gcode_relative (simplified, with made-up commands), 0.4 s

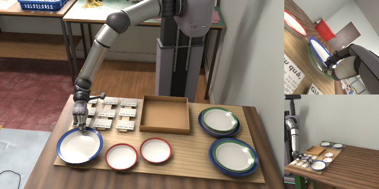R 482 -558 46, 56 -7 -83, 82 -11 56, 0, tips 13 30 104, 19 41 104, 7 43 104, -8 34 50. Base. Camera 1228 -450 796, -77 13 -62, 16 99 1

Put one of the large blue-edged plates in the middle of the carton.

G91 G1 X5.7 Y-0.8 Z30.0 A-2.0 B-15.9 C0.3 S0.0
M100 (ring) 0.0 0.5 -1.5
